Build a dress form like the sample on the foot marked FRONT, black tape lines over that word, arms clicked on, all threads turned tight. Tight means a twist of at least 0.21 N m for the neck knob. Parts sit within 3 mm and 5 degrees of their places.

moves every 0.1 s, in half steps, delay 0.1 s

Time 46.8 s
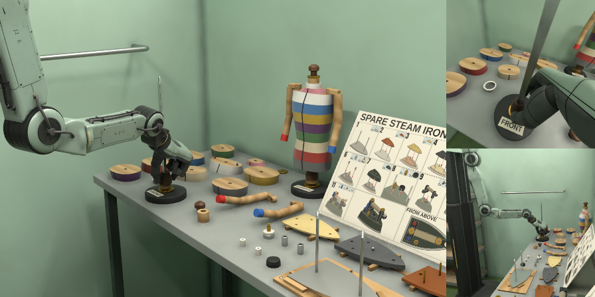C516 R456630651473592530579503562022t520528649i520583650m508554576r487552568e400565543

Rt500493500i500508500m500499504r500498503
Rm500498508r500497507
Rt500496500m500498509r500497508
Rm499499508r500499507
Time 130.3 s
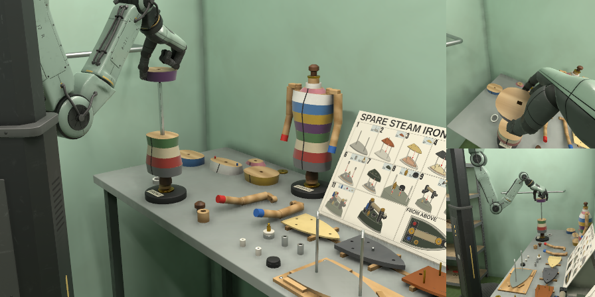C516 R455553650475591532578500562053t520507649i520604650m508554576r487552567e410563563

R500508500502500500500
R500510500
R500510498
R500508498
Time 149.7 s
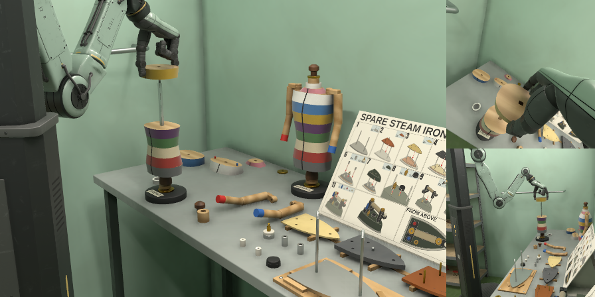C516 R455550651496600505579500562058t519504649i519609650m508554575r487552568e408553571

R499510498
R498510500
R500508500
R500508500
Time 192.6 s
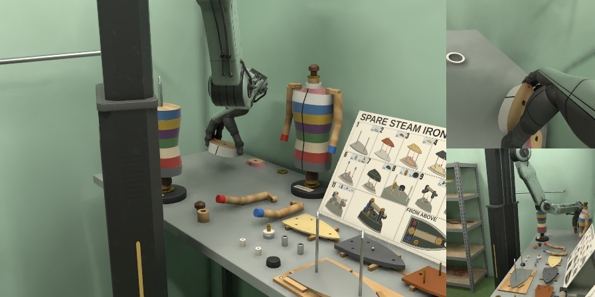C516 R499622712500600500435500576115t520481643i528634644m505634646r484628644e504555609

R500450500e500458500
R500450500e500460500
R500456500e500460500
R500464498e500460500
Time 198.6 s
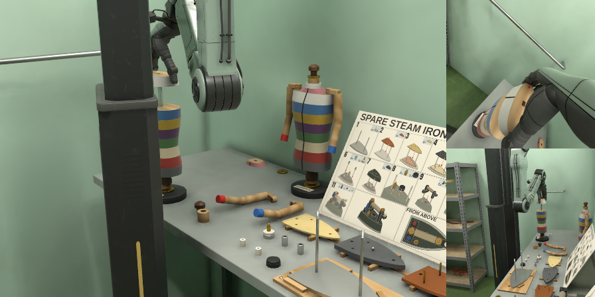C516 R454557650502600501437500577115t520480643i527632644m505633646r484628644e496550563

hold
hold
R500500500
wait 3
R500520498
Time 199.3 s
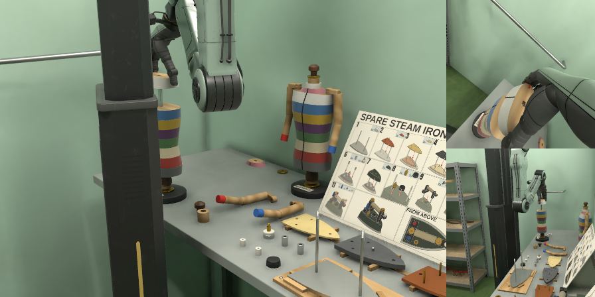C516 R454557650502600501437500577115t520480643i527632644m505633646r484628644e497550563

R500540498500498500500
R500552500500496500500
R500556500500496500500
R500546500
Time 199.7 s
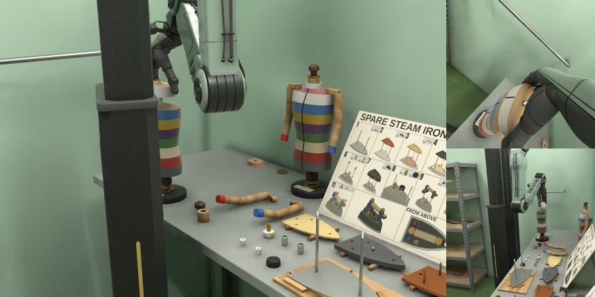C516 R454566650502600501435501576115t519480643i527632644m505633646r484628644e498549557

R500530500502498500500
R500514500
R500504500t497507502i498490503m502491502
Rt500502501i499497502m501497501
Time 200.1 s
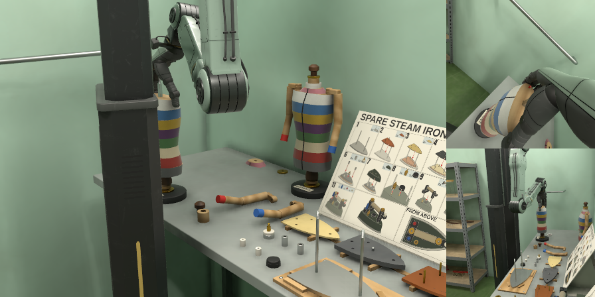C516 R454572650502600502434500575115t519479643i527633644m505633647r484628644e499549554

R500500500t500500499i500501500m500501500
Rt500500499m500501499r500501499
Rt500499499i500500499r500502499
Rt499499500i500500499m500501499
Rt504497498i500502497m500503497r500504498
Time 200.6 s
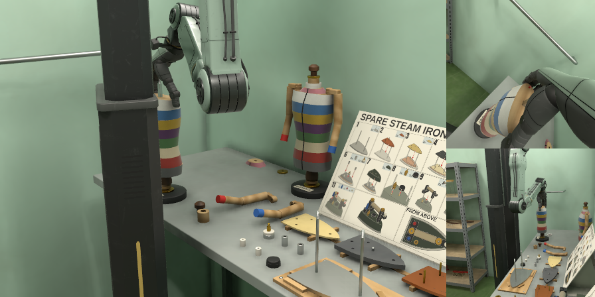C516 R454572650502600502434500575115t520477641i528635643m505635645r484630643e499549554

Rt500494497i500507495m500508494r500508495
Rt501494496m500506495r500510494
Rt497497498i500504498r500508495
Rt499500499r500505497
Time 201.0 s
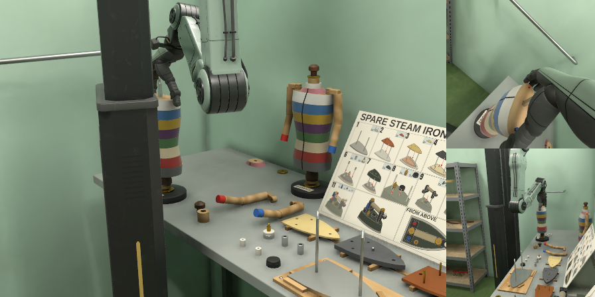C516 R454572650502600502434500575115t521471638i528641638m505642640r484640637e499549554

hold
hold
R516474512500502500500
R531450526498504500500
R538460536498508501500
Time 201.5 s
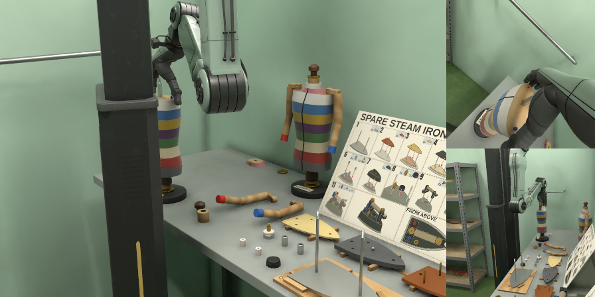C516 R457567653502600501436500576115t520472638i528641639m505642640r484642636e497550558

R536482538498512501500
R523494522
R507496506500502500500
hold
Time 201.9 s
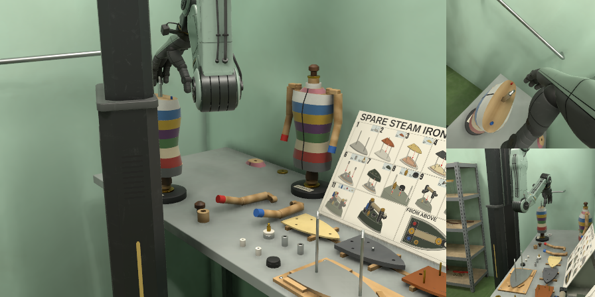C516 R462565658501600500440501580115t520472638i528641639m505642640r484642636e496550563

hold
R500500500
hold
Ri499499501m500498501
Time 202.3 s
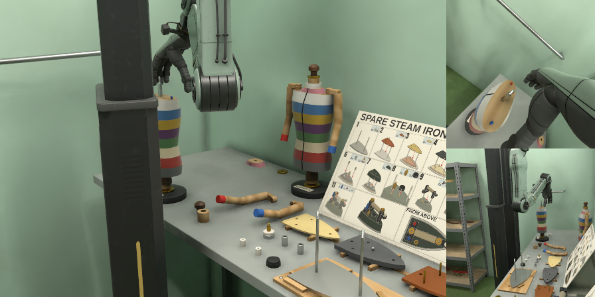C516 R462564658501600500440500580115t520472638i528641639m505642640r484642636e496550563

Rt500503503i497496504m500482502r500490503
Rt500508506i494490507m501439492r500450502
Rt500513508i494486508m502421466r501416474
Rt501512507i495488506m503438450r503425445
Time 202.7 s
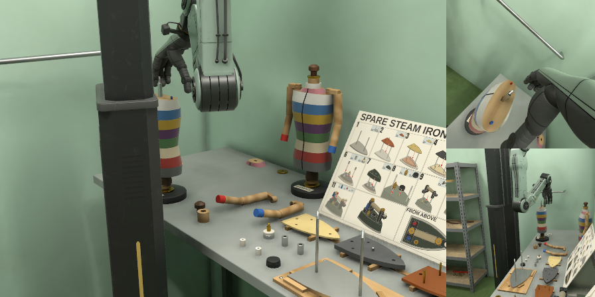C516 R462564658501600500440500580108t519479643i522632645m506580630r485587635e496550563

Rt503507504m502473465
Rt500504502m501494486
Rm500498493r501499492
Rr500500494
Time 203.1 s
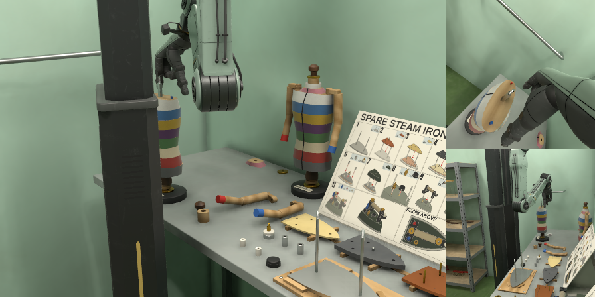C516 R462564658501600500440500580082t520487648i519624649m508553594r486549585e496550563

R508508510500508502500t499503501i500496501
R522524526497520503500t500506501i500495501
R536536538497528505500t500508501i500495501
R544540546496534507500t500504500
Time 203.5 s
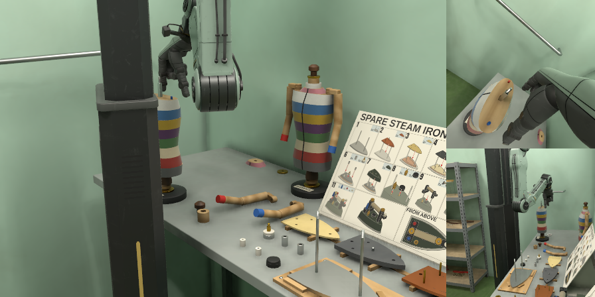C516 R466568661499600499448501585074t520491648i520615651m508552590r486549580e495550563

R546542548496536507500
R544544548498538508500
R544544548500538508500t500500499
R546544548500538508500t500502499
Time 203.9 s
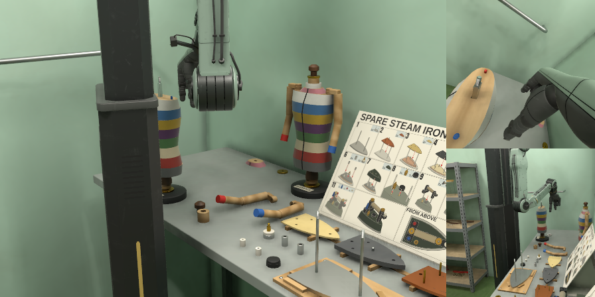C516 R476579673491600497477501597068t520494649i520612652m508552589r486549580e495550565

R546544548500538506500t500504501
R546546548500538506500t500517502i500491501m500500497r500500497
R544544548502536507500t500501500i500507498m501500500r500500499
R544544546502536507500i500508497m500500501
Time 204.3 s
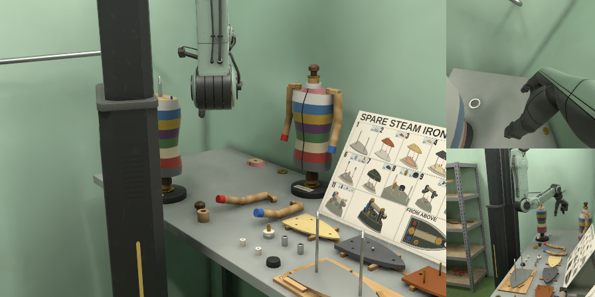C516 R486589684484599500505501600054t520505650i520604653m508552588r486549578e495550569

R546544547502538507500i499512497r500500501
R546544547504538507500r500500501
R544544546504538507500
R544544548504538507500
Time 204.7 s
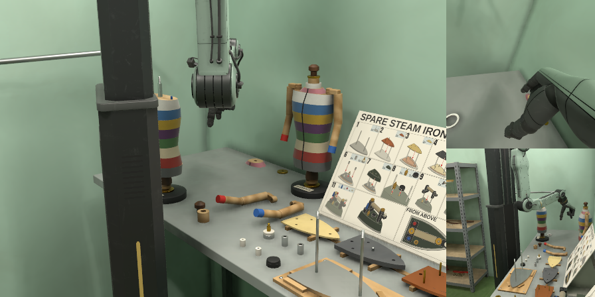C516 R495598693479598505529501596065t520498649i519611652m508552590r486549579e495550575

R544544546506538508500t500509501i500501500m500500499r500500499
R544544546507538506500t500523501i501487502m500500496r500500496
R542544546507538506500t500498500i500508498m501500500r500500501
R544544546507538506500i500508497m500500502r500500502
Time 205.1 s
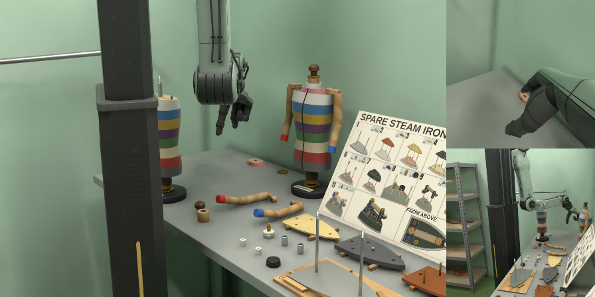C516 R505607704475596515555501584048t520512650i520605653m508552587r486549577e496549583

R544544546507538504500
R542544546507538504500i500505498
R540544545507538504500i500505498
R541542543507536504500i500505498
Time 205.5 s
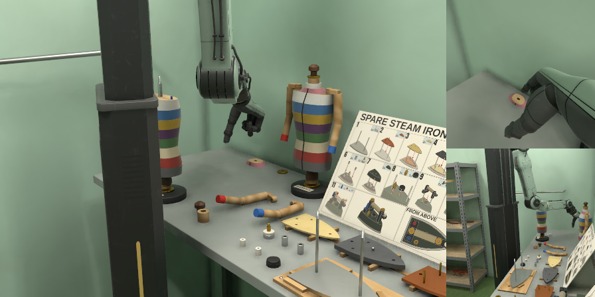C516 R514617714476593527576501565065t520498649i520612652m508552590r486549580e498547594

R534534539508532502500t500508501i500501500m500500499r500500499
R527528531506526501500t500522501i500486502m500500496r500500496
R518518519504516501500t501535499i501472501
R506506508t501529498i502472500m500500496r500500496
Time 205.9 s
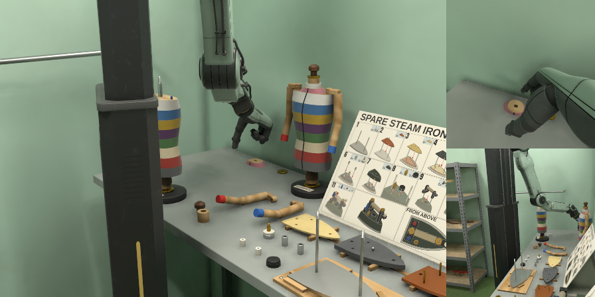C516 R522625722481591536589501546037t520519650i520597654m508552587r486549577e499543605

R501500502500502498500t499479499i499521496m500500503r500500503
R500498500i499529497
Rt499505499i499491497m500500503
Rt500520498i500475498m500500501r500500501
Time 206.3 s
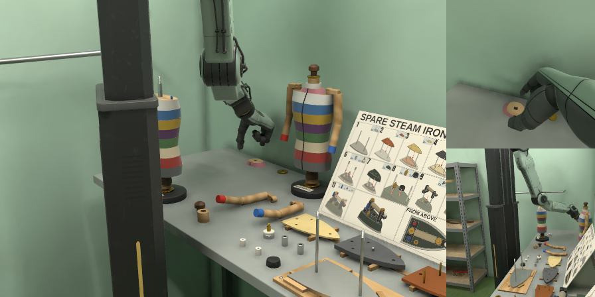C516 R522625723482592536589500545053t519507650i519605652m508552589r486549579e499543605

R500504500t500517498i500483498
R500516500t500498499i500503499e500518498
R500532500t500491500i500509500e500538498
R500538498t500489500i500510500e499544496
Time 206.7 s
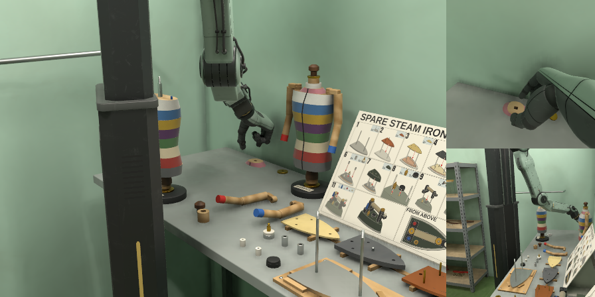C516 R522628723482592536589500545030t519522649i520590650m508552589r486549580e499547605

R500530500t501489500i500511500e500532498
R500516500t500489500i499511500e500516500
Rt500489500i500511500
Rt500489500i500511500
